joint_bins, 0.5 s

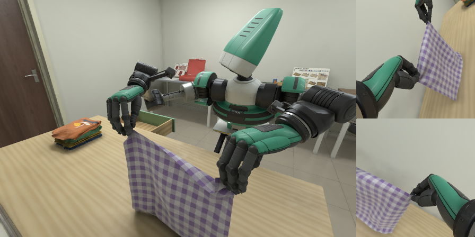R joints 87 41 -46 93 53 -68 37, 684 -153 1091, 36 26 -90, 91 9 39, 0, tips 14 43 124, 21 52 126, 4 49 126, -13 47 122, -27 49 110. L joints 102 46 -71 84 94 -51 -21, 678 125 1053, 38 -15 -91, -53 77 -35, 0, tips 16 -49 120, 21 -56 125, 4 -55 125, -13 -51 121, -27 -53 109. Torso joints 174. Base. Camera 940 172 1286, -78 -50 -38, -54 84 -1

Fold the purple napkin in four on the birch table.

115 147 128 161 131 122 146 0 128 128 128 128 128 128 128 128 128 128 128 128 128 128 128 120 148 126 164 118 133 150 0 128 128 128 128 128 128 128 128 128 128 128 128 128 128 128 129 128 128 128
